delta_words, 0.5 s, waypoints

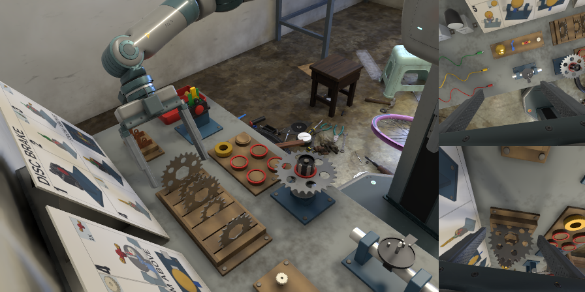R -129 527 541, 38 77 -51, 80 0 60, 116. L 253 267 236, 0 100 0, -50 0 87, 128. Base. Camera 1430, -5 66 75, 100 8 0

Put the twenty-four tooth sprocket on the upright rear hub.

R down 4 tipaway 0 close 26 B500500500
